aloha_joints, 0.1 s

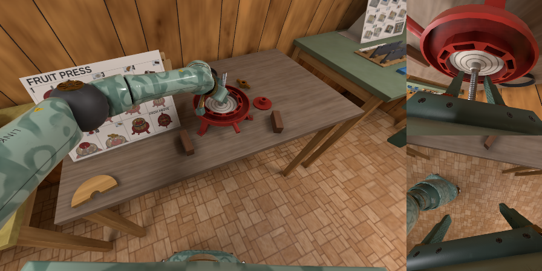R joints 120 80 -85 122 -126 139 127, 365 -371 323, 1 1 -100, 70 -71 0, 110. L joints 87 4 -95 58 78 -49 39, 676 -58 115, 52 -38 -77, 61 79 2, 46. Torso joints 299. Base. Camera 156 1 546, 60 1 -80, 1 -100 0
[1.523, 0.073, -1.655, 1.011, 1.362, -0.858, 0.679, 0.42, 2.086, 1.393, -1.489, 2.129, -2.202, 2.424, 2.221, 1.00, 0.299, 0.000, 0.000, 0.000]

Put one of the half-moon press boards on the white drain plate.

[1.569, 0.221, -1.661, 1.251, 1.418, -0.979, 0.751, 0.42, 2.087, 1.392, -1.489, 2.129, -2.203, 2.425, 2.222, 1.00, 0.299, 0.000, 0.000, 0.000]
